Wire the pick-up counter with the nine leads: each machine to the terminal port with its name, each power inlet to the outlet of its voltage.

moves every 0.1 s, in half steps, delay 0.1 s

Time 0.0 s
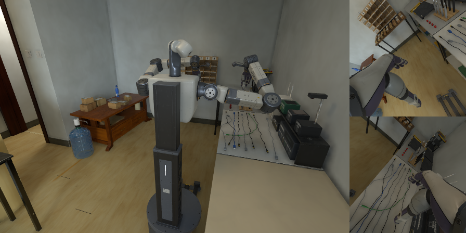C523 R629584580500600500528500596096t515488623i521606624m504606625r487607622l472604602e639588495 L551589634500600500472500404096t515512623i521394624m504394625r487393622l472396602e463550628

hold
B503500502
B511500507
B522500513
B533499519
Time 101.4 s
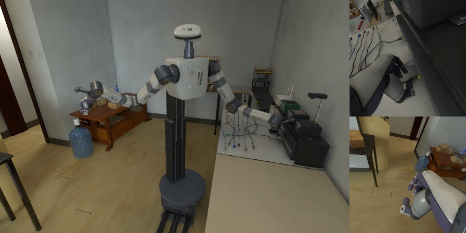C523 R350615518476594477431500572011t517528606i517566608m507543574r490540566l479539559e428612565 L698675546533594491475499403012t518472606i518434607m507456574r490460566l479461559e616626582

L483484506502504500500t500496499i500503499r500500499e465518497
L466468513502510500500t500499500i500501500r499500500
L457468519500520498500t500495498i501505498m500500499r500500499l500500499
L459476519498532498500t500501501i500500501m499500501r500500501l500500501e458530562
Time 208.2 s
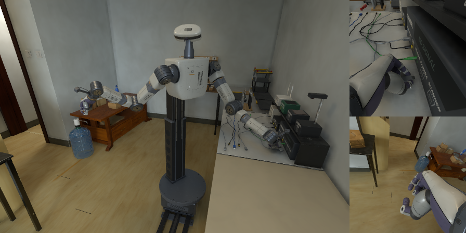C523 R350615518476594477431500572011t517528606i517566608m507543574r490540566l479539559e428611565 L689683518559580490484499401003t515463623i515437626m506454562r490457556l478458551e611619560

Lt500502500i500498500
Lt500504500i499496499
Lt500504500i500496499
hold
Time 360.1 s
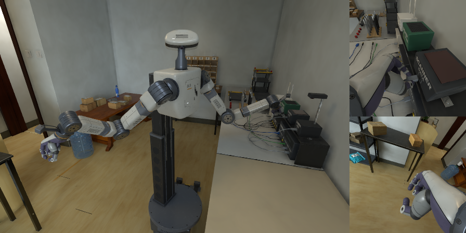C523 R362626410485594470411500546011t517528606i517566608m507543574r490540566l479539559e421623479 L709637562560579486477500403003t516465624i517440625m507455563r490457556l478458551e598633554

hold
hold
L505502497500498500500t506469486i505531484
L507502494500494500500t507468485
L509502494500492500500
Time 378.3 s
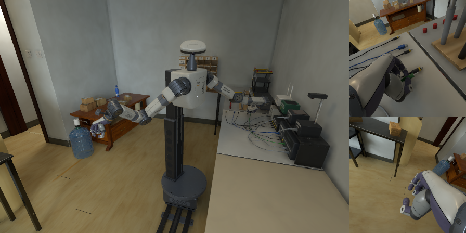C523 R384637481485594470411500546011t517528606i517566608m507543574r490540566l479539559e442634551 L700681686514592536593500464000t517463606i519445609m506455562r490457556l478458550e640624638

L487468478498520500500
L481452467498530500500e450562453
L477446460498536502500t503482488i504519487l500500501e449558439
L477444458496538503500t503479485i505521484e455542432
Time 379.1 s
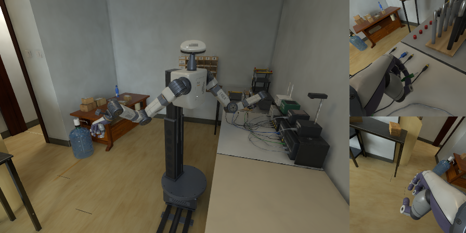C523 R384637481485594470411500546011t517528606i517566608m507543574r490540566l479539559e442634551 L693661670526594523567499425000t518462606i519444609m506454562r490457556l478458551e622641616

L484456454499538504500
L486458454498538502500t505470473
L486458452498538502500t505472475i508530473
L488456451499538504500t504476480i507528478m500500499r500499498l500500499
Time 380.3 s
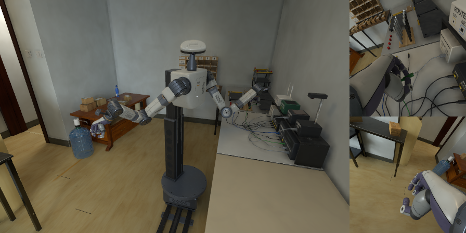C523 R384638481485594470411500546011t517528606i517566608m507543574r490540566l479539559e442634551 L691641635527596499494500400000t518461606i518444608m506454562r490456555l478458550e611646606

L530486427498530502500t502486490i504518489m500500499r500500499
L550494426498522502500m500501501r500500501l501500501e525476481
L568500425500514500500e536470488
L577506429500510500500t502482488i504519487m500501502l501501501e543464489
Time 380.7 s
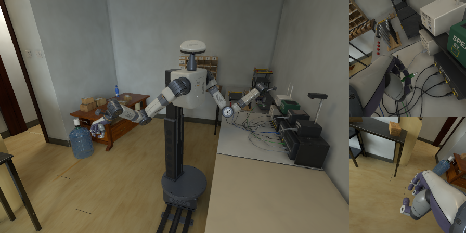C523 R384638481485594470411500546011t517528606i517566608m507543574r490540566l479539559e442634551 L698639620524597494475500403000t518463606i519445608m506454561r490456555l477457550e613643602

L575508440500508500500t503479486i505521485
L570510455t504476483i506524482
L559510471t504474479i506526478
L549508482t504471476i507528475
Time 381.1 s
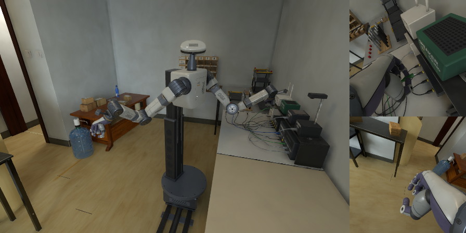C523 R384637481485594470411500546011t517528606i517566608m507543574r490540566l479539559e442634551 L713641608524597493471500404000t518463606i519445609m506455562r490456555l478458550e621635600

L537504490t505469473i508529472
L523502493t505470474i507529473
L512500498t505474479i507527477m500499499r500500499
Lt504478483i506525481m500499498r500499498l500499499
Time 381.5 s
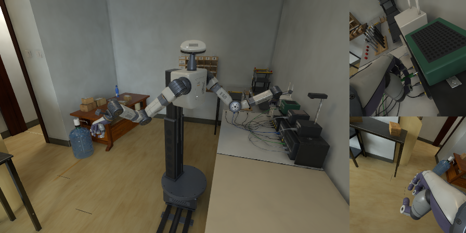C523 R384637481485594470411500546011t517528606i517566608m507543574r490540566l479539559e442634551 L720642606524597493471500404000t517461606i519444609m506455562r490456555l478458550e626630599

Lt503482487i505521485
L500500500t502485490i504518489r500500499
Lm500500501r500500501l501500501
hold
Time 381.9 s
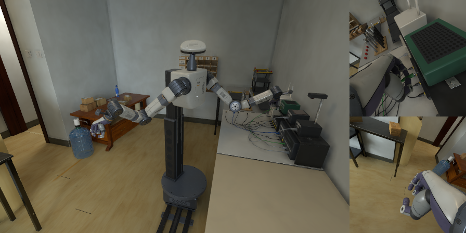C523 R384637481485594470411500546011t517528606i517566608m507543574r490540566l479539559e442634551 L721641606524597493471500404000t518462607i518445609m506454561r490456554l477457549e627630599

hold
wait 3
L502500500501500506500
L504500499502500512500
L506500499503498514500
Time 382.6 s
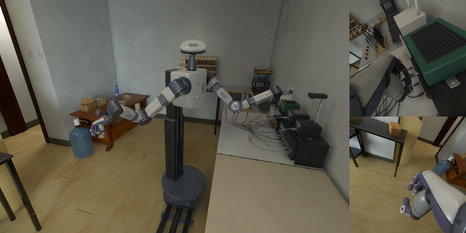C523 R384637481485594470411500546011t517528606i517566608m507543574r490540566l479539559e442634551 L721641606521598494471500404000t518463607i519445609m506454562r490456555l478457550e628628599

L506500499505498513500
L507500496
L507500496501500504500
L509500496
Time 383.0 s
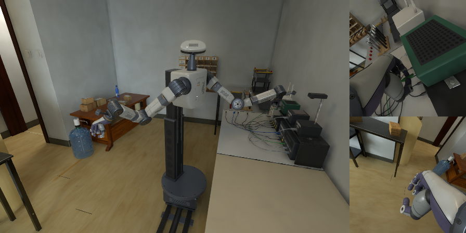C523 R384637481485594470411500546011t517528606i517566608m507543574r490540566l479539559e442634551 L722642606515599496472500404000t518463607i519445609m506454562r490456555l478457550e631625599

L510498498
L510500498
L512500498t502482488i504518487m500501501r500501500l500501501
Lt504479485i505521484
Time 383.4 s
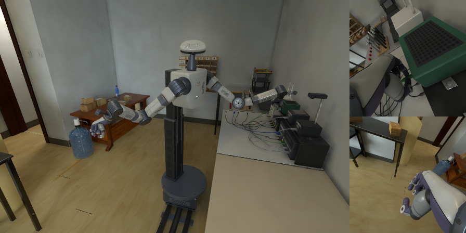C523 R384638481485594470411500546011t517528606i517566608m507543574r490540566l479539559e442634551 L723641605514599495472500404000t517463607i518445609m506454562r490456555l478457550e632623599

Lt505476482i506524481
Lt506473479i507526478
L502502500t506471475i507528474
Lt507470474i508529473
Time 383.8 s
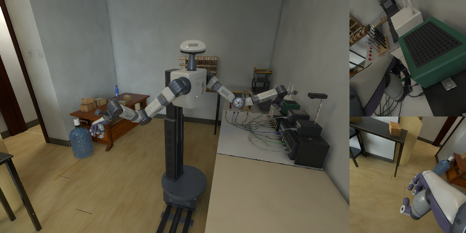C523 R384638481485594470411500546011t517528606i517566608m507543574r490540566l479539559e442634551 L723641605514599495472500404000t516462606i518445609m506455562r490457556l478458551e632622599

hold
hold
Li508529472
hold
Lt507470473i509530471
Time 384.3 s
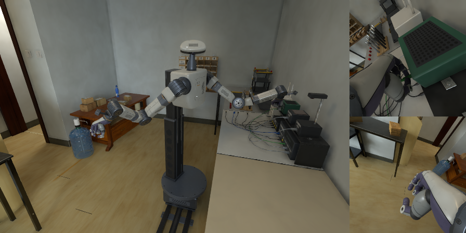C523 R384638481485594470411500546011t517528606i517566608m507543574r490540566l479539559e442634551 L723641605514599495472500404000t517461606i518444609m506455563r490457556l478458551e632622599

L506500499
L512500498
L516500497
R502498500 L518500496
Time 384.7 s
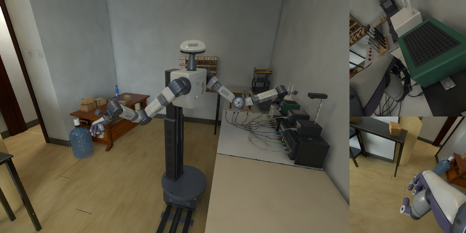C523 R384638481485594470411500546011t517528606i517566608m507543574r490540566l479539559e442634551 L724641605514599495472500404000t516461606i518443609m506455563r490457556l478458551e633621599

L517500494
L517498494
R504498499
L515500495
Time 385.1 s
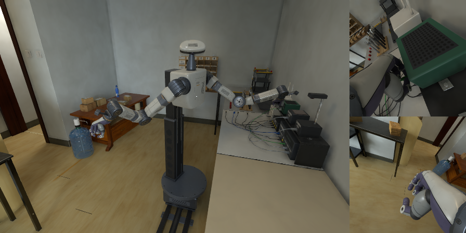C523 R383638482485594470411500546011t517528606i517566608m507543574r490540566l479539559e442634551 L725641605514599495472500404000t515460606i518443609m506455563r490457556l478458551e634620599

hold
hold
L517500494
L519502492
hold
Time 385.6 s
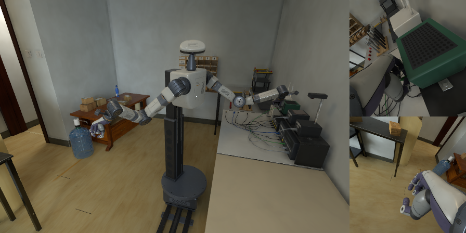C523 R383638482485594470411500546011t517528606i517566608m507543574r490540566l479539559e442634551 L725641604514599495472500404000t514460606i518443609m506455563r490457556l478458551e634620599

hold
Lt510472475
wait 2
L519500492
L521502492
hold
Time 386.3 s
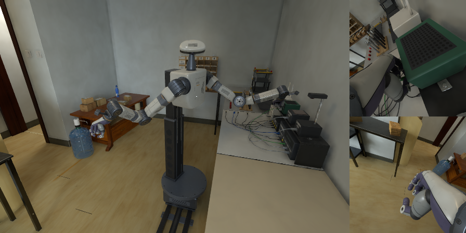C523 R383638482485594470411500546011t517528606i517566608m507543574r490540566l479539559e442634551 L726641604514599496473500404000t512460605i518443609m506455563r490457556l478458551e635619599

hold
hold
L517502492495502487500
L515502493493502475500
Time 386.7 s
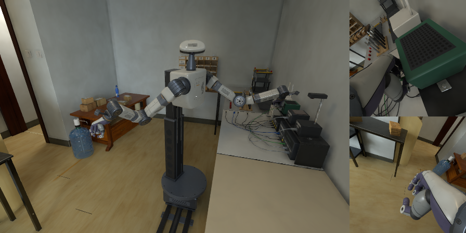C523 R383638482485594470411500546011t517528606i517566608m507543574r490540566l479539559e442634551 L726642604515599495473500404000t512459605i518443609m506455563r490457556l478458551e635619599

L513502493491502467500
L511502494491502467500e468548513
L509500494489502467500e471550526
L509498496489502467500e475546536
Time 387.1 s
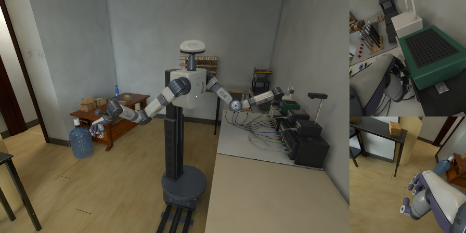C523 R384638482485594470411500546011t517528606i517566608m507543574r490540566l479539559e442634551 L727642604536593489473500404000t512459605i518442609m506455563r490457556l478458551e628628599

L507498496489502466500e474546540
L507498494491502467500e476540544
L511496494493502477500e491522535
L514494491e506502521
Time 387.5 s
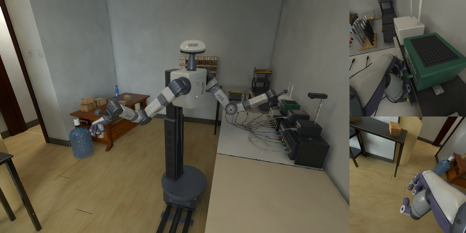C523 R384638481485594470411500546011t517528606i517566608m507543574r490540566l479539559e442634551 L727642604554582484473499404000t512459605i518441609m506455563r490457556l478458551e622638607

L518494490i509534470e515492513
L520494488e518490511
L520494490
hold
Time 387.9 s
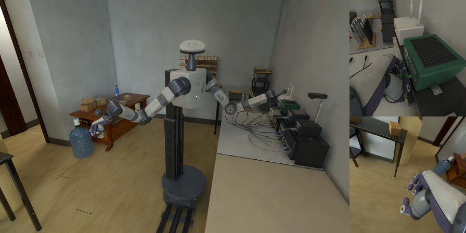C523 R383638482485594470411500546011t517528606i517566608m507543574r490540566l479539559e442634551 L728641603556581483473499404000t512458605i518440609m506455563r490457555l478458551e623639611

L515494493
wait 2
L511496496
L505496497e505500515
L502498500e505502524
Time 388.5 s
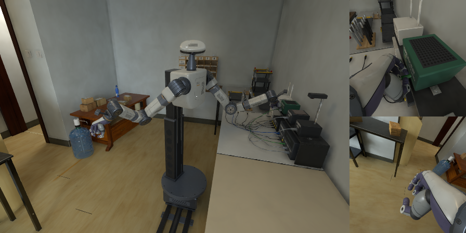C523 R384638482485594470411500546011t517528606i517566608m507543574r490540566l479539559e442634551 L728642603556581483473499404000t512459605i518440609m506455563r490457555l478458551e623639611

L498498500e502504522
L498498500e501504514
hold
hold
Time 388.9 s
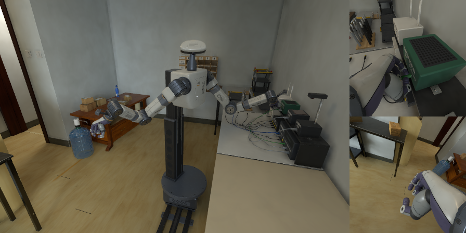C523 R384637481485594470411500546011t517528606i517566608m507543574r490540566l479539559e442634551 L728642603556581483472499404000t513459605i518441609m506455563r490457555l478458551e624640615

Lt509473477i508533472
Lt508480485i507527479m500501503r500501502l501500501
Lt505496496i502511492m500501506r500501504l501501503
Lt505510501i500497498m500501510r500502508l501503506
Lt504512502i499494498m500500509r500501506l501502507
Lt503512503i499492499
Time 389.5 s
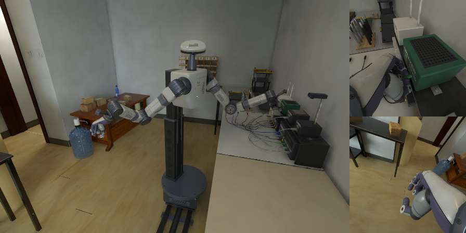C523 R384637481485594470411500546011t517528606i517566608m507543574r490540566l479539559e442634551 L728641603556581483472499404000t516462605i518441608m506457569r490459560l478460554e624640616

Lt500505501i499496501r500500502l500500502
Lr500500502l500500501
Lt499499499
L500502500i500501500r500500502
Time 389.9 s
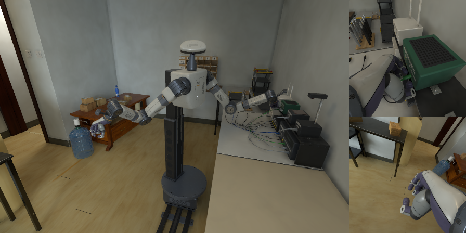C523 R384637481485594470411500546011t517528606i517566608m507543574r490540566l479539559e442634551 L728641603556581482472499404011t518471607i517435608m506456574r490459565l478461559e624640615

Lt500499500r500501502
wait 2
L498498500m499500501
L496492501
L491482504
L481472506
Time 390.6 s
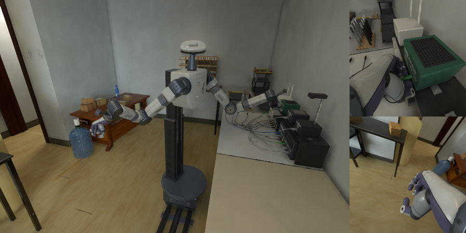C523 R384637481485594470411500546011t517528606i517566608m507543574r490540566l479539559e442634551 L727640603556581483472499404009t518470607i517435608m506456575r490460567l478461559e624640615

L464466512m501500500
L446464517
L429460523
L421458524
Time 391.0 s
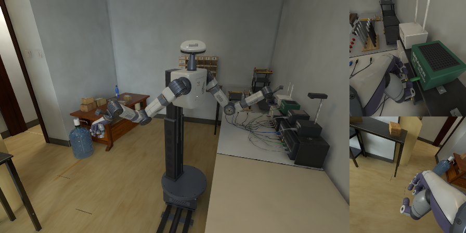C523 R384637481485594470411500546011t517528606i517566608m507543574r490540566l479539559e442634551 L718633606556581482472499404009t518470607i517435608m507456575r490460567l478461559e622642616

L431464522
L450474516e489510515
L475488507
L493496504
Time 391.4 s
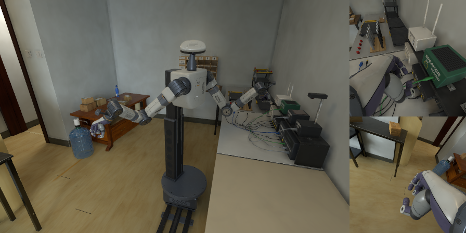C523 R384637481485594470411500546011t517528606i517566608m507543574r490540566l479539559e442634551 L706626610557581482472499404009t518470607i517435608m507456575r490460567l478461559e617646619

L500500500
hold
hold
B500500497
B500500487
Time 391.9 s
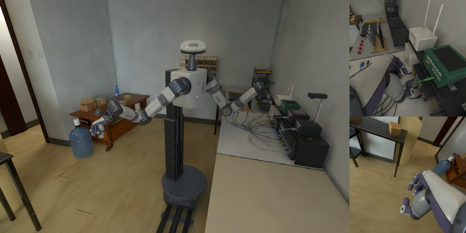C523 R384637481485594470411500546011t517528606i517566608m507543574r490540566l479539559e442634551 L705626610556581482472499404009t518470607i517435608m507456575r490460567l478461559e617646619

B500500472
B500500457
L500500498 B500500445
B500500435
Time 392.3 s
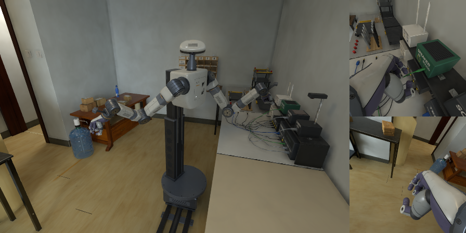C523 R376637492483594472415500552011t517528606i517566608m507543574r490540566l479539559e439634557 L706626596555581478465499406009t518470607i517435608m507456575r490460567l478461559e618646612

L500500500 B500500429
B500501427
B500501428
R502500500 B500500430
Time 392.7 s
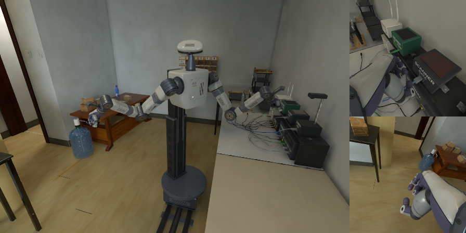C523 R358637524477594476427500568011t517528606i517566608m507543574r490540566l479539559e433634574 L702626559549581468447499415009t518470607i517435608m507456575r490460567l478461559e620646593

B500500437
B500500448
B500500461
B500500475
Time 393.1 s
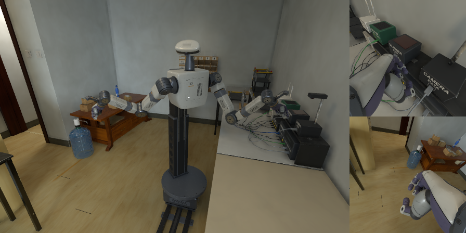C523 R347638556473594480441500581011t517528606i517566608m507543574r490540566l479539559e431634592 L692626526543581459432499427009t518470607i517435608m507456575r490460567l478461559e617646574

B500500489
hold
hold
hold
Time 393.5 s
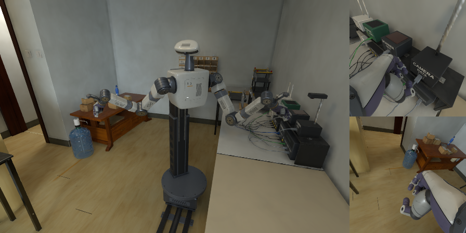C523 R346638564472594482445500583011t517528606i517566608m507543574r490540566l479539559e431634596 L689626519541581457428499430009t518470607i517435608m507456575r490460567l478461559e616646570

hold
hold
L508496519t500501500i500499500
L518490539
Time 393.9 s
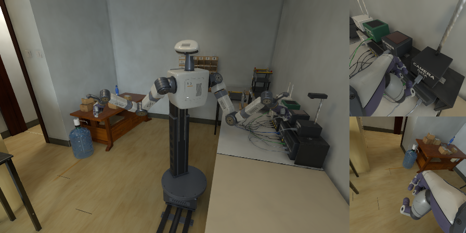C523 R346638564472594482445500583011t517528606i517566608m507543574r490540566l479539559e431634596 L689626519541581457428499430009t518470607i517435608m507456575r490460567l478461559e616646570

L531482569
L540478588t500501500
L545476599
L545474601e535498550
